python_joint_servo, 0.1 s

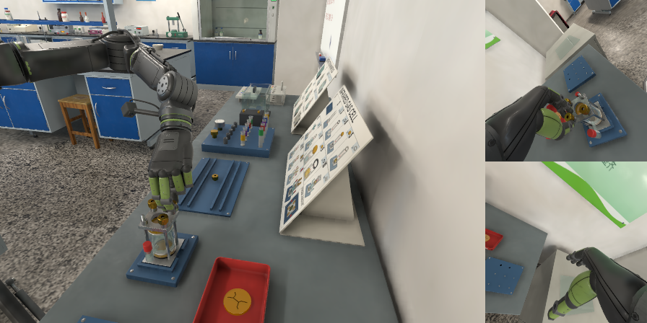R joints 117 37 -76 94 83 -98 56, 502 -148 422, 0 0 -100, 100 0 0, 96, tips 15 -12 123, 21 106 124, 4 106 125, -13 107 122, -28 104 102. L joints 98 72 -106 101 120 -48 -55, 472 284 134, 12 -4 -99, -37 93 -8, 10, tips 15 -34 124, 24 -59 126, 6 -59 125, -10 -43 56, -22 -42 51. Torso joints 446. Base. Camera 787 -55 467, -38 79 -48, 90 44 1
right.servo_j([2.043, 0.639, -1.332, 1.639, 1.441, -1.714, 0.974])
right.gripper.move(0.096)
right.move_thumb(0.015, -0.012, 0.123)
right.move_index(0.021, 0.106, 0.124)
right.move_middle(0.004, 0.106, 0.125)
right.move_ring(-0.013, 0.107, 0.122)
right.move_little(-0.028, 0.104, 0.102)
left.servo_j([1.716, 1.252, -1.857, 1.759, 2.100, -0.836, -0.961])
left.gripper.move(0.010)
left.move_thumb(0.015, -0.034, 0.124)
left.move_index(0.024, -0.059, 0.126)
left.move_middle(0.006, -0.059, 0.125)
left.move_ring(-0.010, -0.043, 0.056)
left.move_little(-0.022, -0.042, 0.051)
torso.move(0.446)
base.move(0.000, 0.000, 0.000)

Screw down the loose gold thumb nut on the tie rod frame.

right.servo_j([2.034, 0.640, -1.324, 1.643, 1.435, -1.717, 0.976])
left.servo_j([1.557, 1.136, -1.668, 1.532, 2.273, -1.156, -1.425])
left.gripper.move(0.000)
left.move_thumb(0.016, -0.050, 0.119)
left.move_index(0.022, -0.049, 0.122)
left.move_middle(0.006, -0.052, 0.122)
torso.move(0.448)
